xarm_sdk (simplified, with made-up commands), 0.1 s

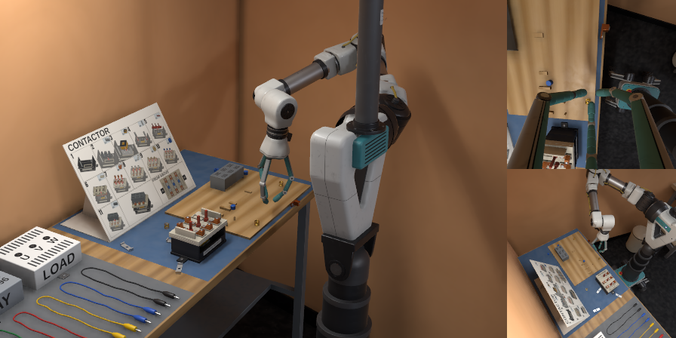R 369 -185 903, 8 1 -100, -92 38 -7, 22, tips 0 -17 200, 15 9 199, -15 9 199. Base. Camera -694 1411 1886, 52 -74 -42, -81 -58 2
arm.set_servo_cartesian([368.8, -185.0, 903.2, -175.8, 2.5, -112.3])
arm.set_gripper_position(105)
arm.move_thumb(0.0, -17.3, 199.8)
arm.move_index(14.6, 8.8, 199.4)
arm.move_middle(-15.1, 8.6, 199.2)
base.move(0.0, 0.0, 0.0)

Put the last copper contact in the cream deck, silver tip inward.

arm.set_servo_cartesian([357.4, -261.2, 888.2, -175.3, 3.9, -126.0])
arm.set_gripper_position(104)
arm.move_thumb(0.0, -17.2, 199.8)
arm.move_index(14.1, 8.8, 199.4)
arm.move_middle(-14.8, 8.6, 199.2)
base.move(0.0, 0.1, 0.0)
